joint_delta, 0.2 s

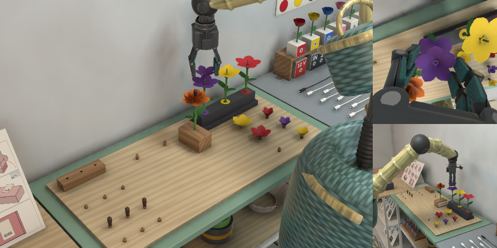R joints 143 32 32 95 -47 -70 71, 770 -261 241, -1 -1 -100, -63 -78 1, 63. Torso joints 548. Base. Camera -335 905 1126, 59 -58 -57, -70 -72 0

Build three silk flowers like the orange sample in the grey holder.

R499500499503498506501494 B500500500
